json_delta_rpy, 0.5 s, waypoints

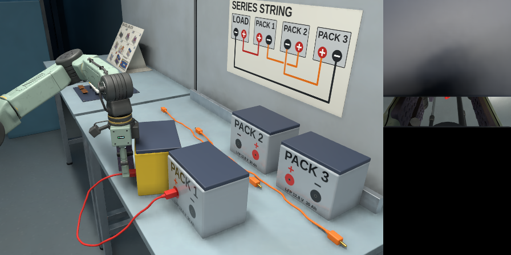R 602 -179 68, 1 0 -100, -24 -97 0, 27. Base. Camera 469 -1013 577, 34 84 -42, 93 -38 0

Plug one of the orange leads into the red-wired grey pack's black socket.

{"arm": {"position": {"x": -14.6, "y": 3.3, "z": 32.3}, "rotation": {"roll": 0.0, "pitch": -0.2, "yaw": -0.5}, "grip": 0.25}, "base": {"forward": 0.7, "left": 0.0, "turn_left": 0.0}}
